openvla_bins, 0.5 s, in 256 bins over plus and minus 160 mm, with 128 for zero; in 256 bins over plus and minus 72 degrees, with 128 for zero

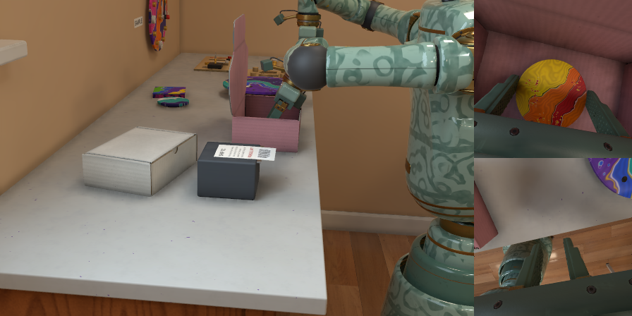R 197 -260 1715, -3 95 32, 12 -31 94, 31. L 79 -84 1509, -49 81 33, 13 -31 94, 95. Base. Camera 1285, 3 -95 -32

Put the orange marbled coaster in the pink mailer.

128 128 128 128 128 128 71 128 135 130 128 128 128 209 128 128 128
